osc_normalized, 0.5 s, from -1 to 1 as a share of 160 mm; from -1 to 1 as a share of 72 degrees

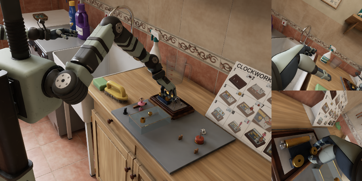R 525 -406 73, 0 0 -100, -4 -100 0, 30, tips 12 18 104, 19 61 105, 6 61 106, -8 34 55. L 533 202 271, 19 -97 -15, -98 -19 0, 81, tips 13 10 103, 18 -89 104, 3 -89 105, -11 -90 102. Base. Camera -514 -808 761, 75 42 -51, 50 -86 3

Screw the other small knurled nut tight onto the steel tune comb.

[-0.001, 0.002, -0.005, 0.004, 0.000, 0.765, 0.23, 0.000, 0.000, 0.000, 0.000, 0.000, 0.000, 0.000, 0.000, 0.000, 0.000, 0.000, 0.000, 0.003, 0.000, -0.001, 0.000, 0.000, 0.000, -1.00, 0.000, 0.000, 0.000, 0.000, 0.000, 0.000, 0.000, 0.000, 0.000, 0.000, 0.000, 0.000, 0.000, 0.000, 0.000]
